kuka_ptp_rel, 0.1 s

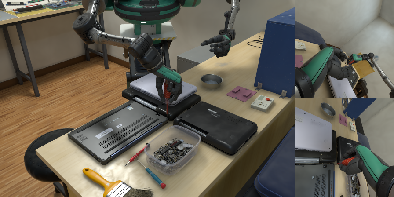R joints 75 14 -62 59 86 -76 -65, 584 7 105, 9 -6 -99, -16 98 -7, 9, tips 17 33 124, 24 59 125, 6 55 125, -10 43 56, -22 42 51. L joints -66 58 31 138 41 22 95, 364 211 207, 37 -93 -2, -93 -36 -3, 42, tips 15 -18 124, 23 -75 126, 6 -75 125, -10 -40 66, -21 -39 60. Torso joints 228. Base. Camera 1373 -137 584, -85 8 -51, 11 99 -2

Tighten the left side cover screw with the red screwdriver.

R: PTP_REL {A1 0.09, A2 -0.23, A3 -0.06, A4 -0.32, A5 -0.09, A6 0.01, A7 -0.24}
R: GRIP(0.6)
L: PTP_REL {A1 0.06, A2 0.07, A3 -0.03, A4 -0.09, A5 0.04, A6 0.01, A7 0.03}
L: GRIP(42.0)
